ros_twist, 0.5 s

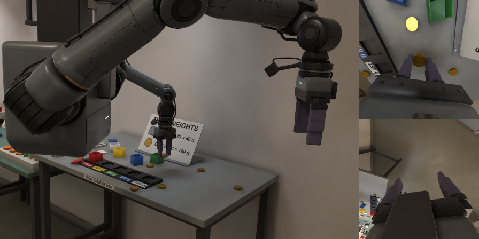R 590 -152 420, 0 0 -100, 0 -100 0, 94. L 192 698 88, 0 0 -100, 83 56 0, 34. Base. Camera 363 -933 595, -6 98 -20, 100 7 5

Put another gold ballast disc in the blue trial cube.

right_twist: {linear: {x: 0.000, y: 0.000, z: 0.000}, angular: {x: 0.00, y: 0.00, z: 0.00}}
right_gripper: {position: 0.094}
left_twist: {linear: {x: -0.187, y: 0.093, z: 0.001}, angular: {x: 0.00, y: 0.00, z: -0.08}}
left_gripper: {position: 0.000}
cmd_vel: {linear: {x: 0.000, y: 0.000}, angular: {z: 0.000}}
